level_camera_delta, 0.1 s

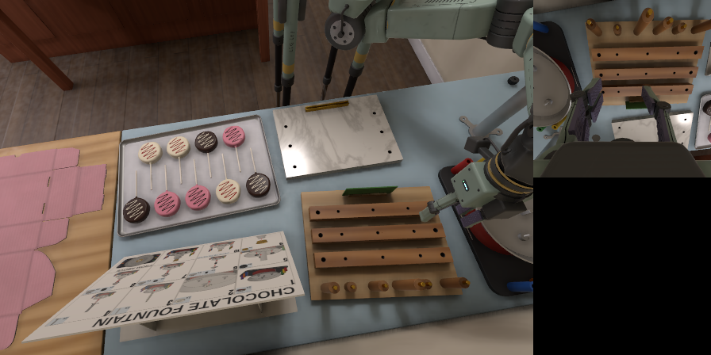R 326 494 132, -2 99 -10, -100 -2 -1, 64. Base. Camera 694, -3 92 40, 100 4 0

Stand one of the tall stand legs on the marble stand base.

R478508441493506500472 B500500500
